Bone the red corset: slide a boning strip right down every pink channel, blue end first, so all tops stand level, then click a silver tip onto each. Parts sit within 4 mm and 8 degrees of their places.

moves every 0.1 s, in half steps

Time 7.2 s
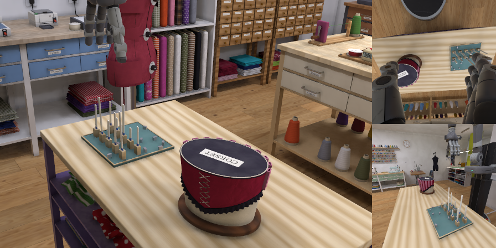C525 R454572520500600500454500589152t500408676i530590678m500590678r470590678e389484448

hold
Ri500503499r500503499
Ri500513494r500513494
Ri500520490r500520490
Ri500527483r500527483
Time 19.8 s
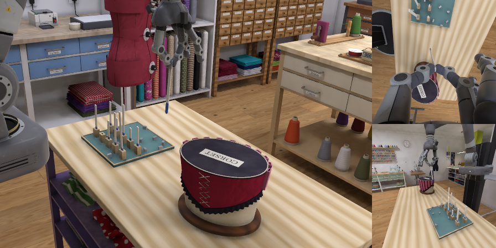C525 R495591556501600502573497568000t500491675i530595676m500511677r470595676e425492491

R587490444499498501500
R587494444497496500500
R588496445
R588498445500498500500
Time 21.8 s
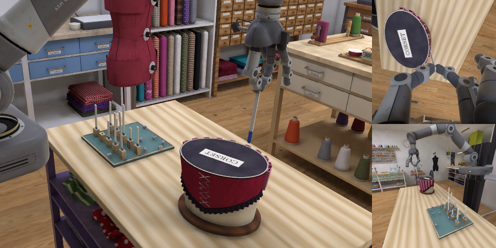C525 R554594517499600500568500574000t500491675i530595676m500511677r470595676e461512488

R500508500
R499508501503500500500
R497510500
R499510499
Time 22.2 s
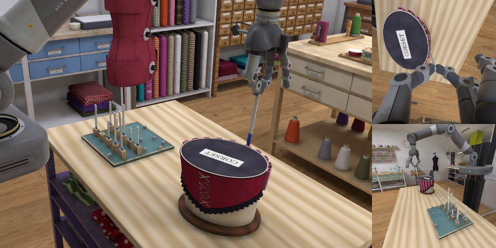C525 R554596517499600501568500574000t500491675i530595676m500511677r470595676e461512488

R499508499
R499508499
hold
hold
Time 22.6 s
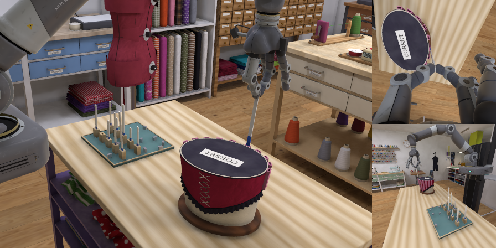C525 R553598517499600501568500574000t500491675i530595676m500511677r470595676e461512488

hold
R499510499
R499524499
R497546497
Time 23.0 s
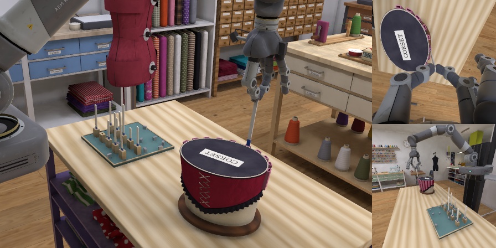C525 R553602517499600501568500574000t500491675i530595676m500511677r470595676e461513488

R495564494
R493576493
R493580493
R493582493e509516513
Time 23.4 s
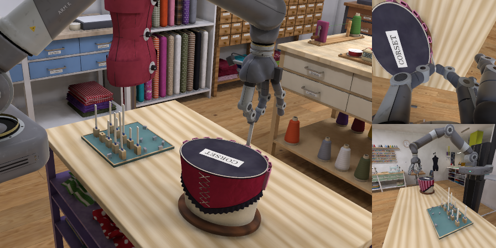C525 R552619515499600501568500574000t500491675i530595676m500511677r470595676e463515488

R493578493t500519490m500467481e511516512
R493562496
R494546497
R497528497
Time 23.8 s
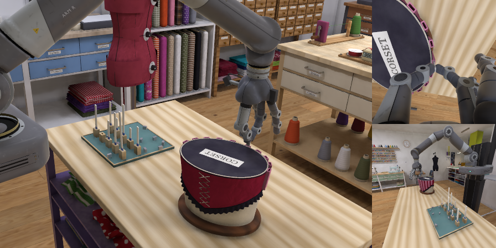C525 R551632514499600501568500574000t500491675i530595676m500511677r470595676e466518490

R499516499
R499508499
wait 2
R500500500t500510496m500482492
Rt500501500m500499500
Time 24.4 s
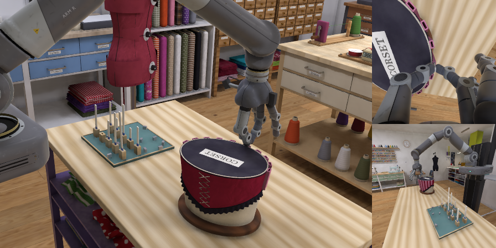C525 R550633514499600501568500574000t500491675i530595676m500511677r470595676e466519490

R500498500t500499500m500501500
R500496500t500497500m500502500
R501486501t500496499m500503499
R498474504t500490500i500508496m500507500r500508496
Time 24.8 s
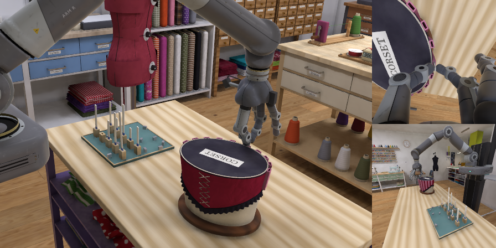C525 R551632514499600501568500574003t500488675i530595676m500514677r470595676e466518490

R483462514t500482500i500519490m500516500r500519490
R461456526500502500500t500484501i500520488m500512501r500520488
R434470540500504500500i500517488r500517488
R415488547500506497500i500512491m500503500r500512491
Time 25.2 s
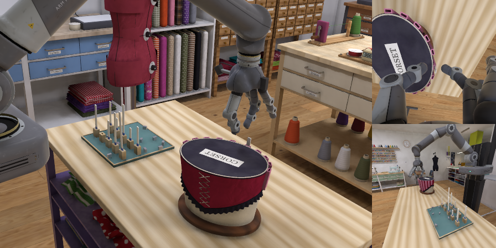C525 R542624520500600501569499572032t500472676i530616664m500527678r470616664e458511491

R406500549501506499500i500508493r500508493
R405502550500506500500i500504496m500501500r500504496
R406502549500504500500t500499500i500501499r500501499
R406504549501504499500i500503497r500503497
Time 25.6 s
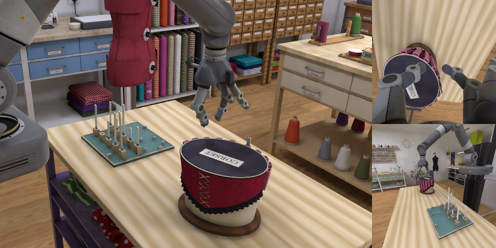C525 R522624531502600502572497569035t500470676i530620661m500528678r470620661e445502494

R406504549501504499500i500503497r500503497
R406504549500504500500i500505496r500505496
R405504550501506501500i500503497r500503497
R406504549
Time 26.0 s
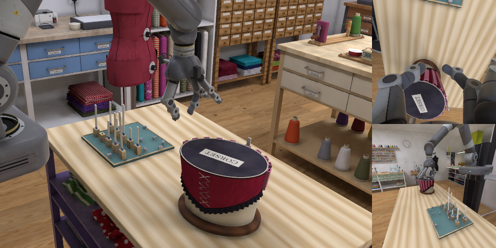C525 R501625542503600503575496566036t500469676i530621660m500529678r470621660e434497495

R406504549500504500500i500505496r500505496
R406506549501504499500i500503497r500503497
R406506549501504499500
R406504549500506500500i500505496r500505496
